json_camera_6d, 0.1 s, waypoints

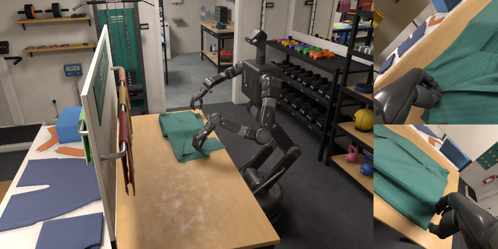R 84 -131 2455, 3 90 44, -97 13 -20, 30, tips 15 25 124, 21 70 126, 4 69 126, -13 70 122, -27 72 109. L 80 145 1940, 3 90 44, 98 -11 15, 2, tips 16 -40 123, 21 -56 126, 4 -58 125, -13 -58 123, -30 -60 110. Base. Camera 1837, -3 -90 -44
{"right": {"position": [0.084, -0.131, 2.455], "rotation": [0.240, 0.421, -0.875, -0.970, 0.133, -0.202], "gripper": 0.030, "thumb": [0.015, 0.025, 0.124], "index": [0.021, 0.070, 0.126], "middle": [0.004, 0.069, 0.126], "ring": [-0.013, 0.070, 0.122], "little": [-0.027, 0.072, 0.109]}, "left": {"position": [0.080, 0.145, 1.940], "rotation": [-0.186, -0.430, 0.883, 0.982, -0.113, 0.152], "gripper": 0.002, "thumb": [0.016, -0.040, 0.123], "index": [0.021, -0.056, 0.126], "middle": [0.004, -0.058, 0.125], "ring": [-0.013, -0.058, 0.123], "little": [-0.030, -0.060, 0.110]}, "base": [0.000, 0.000, 0.000]}

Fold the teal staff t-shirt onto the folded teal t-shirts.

{"right": {"position": [0.084, -0.132, 2.455], "rotation": [0.243, 0.422, -0.873, -0.970, 0.136, -0.204], "gripper": 0.030, "thumb": [0.015, 0.024, 0.124], "index": [0.021, 0.070, 0.126], "middle": [0.004, 0.069, 0.126], "ring": [-0.013, 0.070, 0.122], "little": [-0.027, 0.072, 0.109]}, "left": {"position": [0.080, 0.145, 1.939], "rotation": [-0.187, -0.430, 0.883, 0.982, -0.113, 0.152], "gripper": 0.031, "thumb": [0.015, -0.020, 0.124], "index": [0.021, -0.071, 0.125], "middle": [0.004, -0.072, 0.125], "ring": [-0.013, -0.073, 0.123], "little": [-0.029, -0.072, 0.109]}, "base": [0.000, 0.000, 0.000]}
